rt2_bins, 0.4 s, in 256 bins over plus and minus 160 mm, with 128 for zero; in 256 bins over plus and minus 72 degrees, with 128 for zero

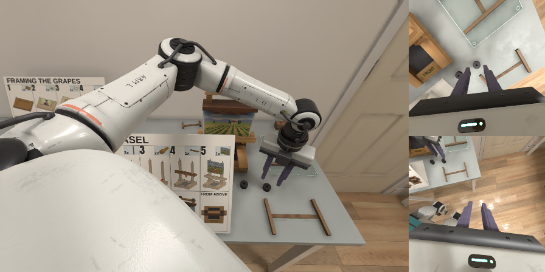R 347 -236 324, 32 14 -94, 39 -92 0, 28. L 509 125 69, 0 0 -100, 26 -97 0, 40. Base. Head 46 43. Camera 128 59 555, 51 52 -68, 72 -70 0

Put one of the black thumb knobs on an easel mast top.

0 128 128 128 128 128 128 200 128 130 99 127 128 128 176 128 128 128 128 128
